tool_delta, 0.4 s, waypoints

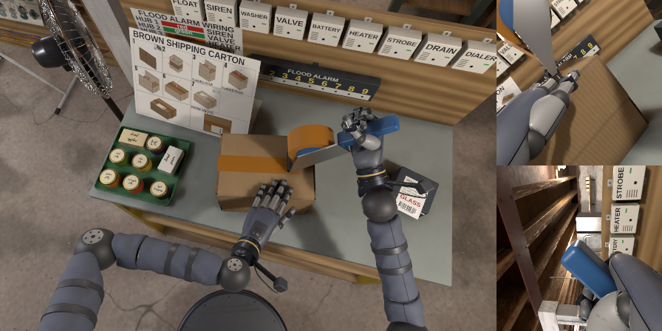R 212 555 352, -63 -64 44, 42 19 89, 10, tips 15 8 124, 23 26 80, 5 39 66, -10 33 63, -18 28 81. L 59 854 186, 19 91 37, -42 42 -80, 30, tips 55 -104 74, 27 -144 96, 4 -154 100, -18 -145 98, -40 -123 85. Base. Camera 992, -1 93 37, 100 1 0

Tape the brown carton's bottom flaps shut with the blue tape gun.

R525523462500498498501t500501500i499500499m502502495r503503495l502500499 L501503506497501499499t500500500i500501501m500502500r499500498l500500500 B500500501
